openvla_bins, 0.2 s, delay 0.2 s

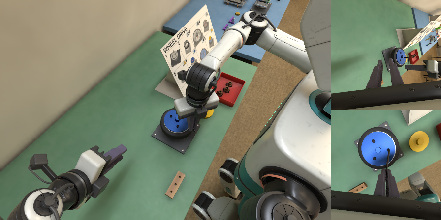R 99 61 692, 3 56 83, 94 -29 16, 4. L -132 125 541, 28 -16 95, 48 -83 -28, 20. Base. Camera 730, 0 -57 -82

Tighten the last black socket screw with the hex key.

123 128 128 128 140 147 0 128 128 128 128 128 128 39 128 128 128
